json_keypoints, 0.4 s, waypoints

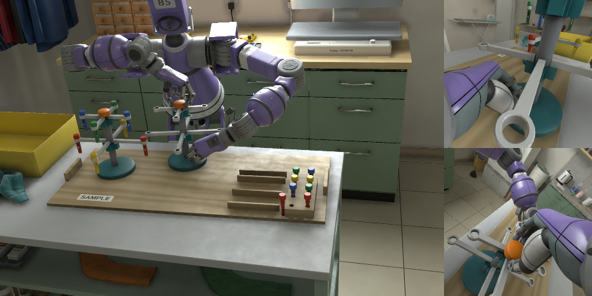R 443 62 242, 0 0 -100, 1 100 0, 37, tips 14 19 125, 24 72 125, 6 71 125, -10 41 58. L 462 96 47, -44 -51 -74, -65 75 -13, 4, tips 15 -38 125, 23 -56 125, 7 -57 125, -10 -40 66. Base. Camera 2021 410 934, -87 -12 -48, -9 99 -9
{"right": {"points": [442.9, 62.4, 362.2, 442.7, 33.3, 242.3, 443.4, 90.6, 242.1], "thumb": [13.8, 18.7, 124.5], "index": [23.7, 71.6, 125.1], "middle": [5.7, 70.6, 124.9], "ring": [-9.8, 40.8, 57.8]}, "left": {"points": [515.3, 156.8, 136.4, 454.6, 105.0, 46.0, 469.9, 87.2, 49.0], "thumb": [15.0, -37.6, 124.7], "index": [23.5, -55.9, 125.1], "middle": [6.6, -56.5, 125.3], "ring": [-9.9, -40.3, 65.9]}, "base": [0.0, 0.0, 0.000]}

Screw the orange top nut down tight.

{"right": {"points": [444.3, 61.7, 360.2, 444.1, 43.0, 240.1, 444.6, 81.1, 240.3], "thumb": [17.4, 49.6, 116.4], "index": [21.8, 57.3, 121.9], "middle": [6.1, 56.6, 120.6], "ring": [-9.8, 40.6, 60.2]}, "left": {"points": [514.7, 156.8, 126.0, 452.2, 107.1, 35.4, 469.3, 87.2, 38.4], "thumb": [14.9, -37.0, 125.0], "index": [23.4, -55.6, 125.6], "middle": [5.3, -62.2, 128.9], "ring": [-9.9, -40.3, 66.0]}, "base": [0.1, 0.0, 0.000]}
